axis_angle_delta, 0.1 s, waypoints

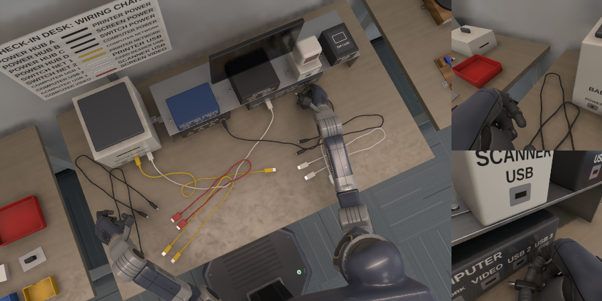R 587 -408 762, 46 31 -83, 55 -83 0, 1, tips 18 37 107, 19 59 109, 7 45 63, -10 42 56, -22 42 51. L 457 331 873, 38 -29 -88, -61 -79 0, 13, tips 17 -27 107, 17 -67 108, 7 -43 74, -10 -40 66, -22 -39 59. Base. Camera 302 36 1996, 17 -8 -98, -42 -91 0

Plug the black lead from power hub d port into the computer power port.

right position: -0.1 0.2 1.0; rotation: 0.62 -0.73 -0.29 0.1; gripper: 0.0; thumb: 0.4 2.6 -2.0; index: 0.6 -2.7 -2.1; middle: 0.0 -0.1 0.1; ring: 0.0 0.0 0.0; little: 0.1 -0.1 0.0
left position: 0.0 0.0 0.0; rotation: -1.00 0.06 -0.04 0.1; gripper: 1.3; thumb: 0.0 0.0 0.0; index: -0.1 -0.1 0.0; middle: 0.0 0.0 0.0; ring: 0.0 0.0 -0.1; little: 0.0 0.1 0.0
base: 0.0 0.0 0.0
